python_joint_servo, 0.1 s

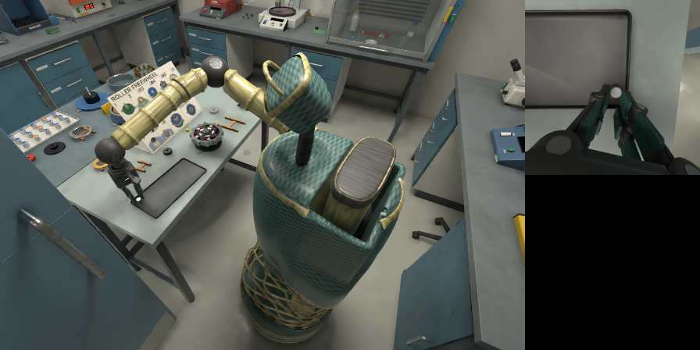R joints 116 -4 76 90 -63 -75 101, 593 316 45, 0 0 -100, 23 97 0, 17. Torso joints 464. Base. Camera -163 536 837, 38 -56 -74, -82 -57 2
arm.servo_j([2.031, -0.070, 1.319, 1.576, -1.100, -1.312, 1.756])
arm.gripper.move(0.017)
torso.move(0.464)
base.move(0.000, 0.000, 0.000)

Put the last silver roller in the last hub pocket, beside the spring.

arm.servo_j([2.065, -0.041, 1.341, 1.585, -1.069, -1.342, 1.776])
arm.gripper.move(0.010)
torso.move(0.463)
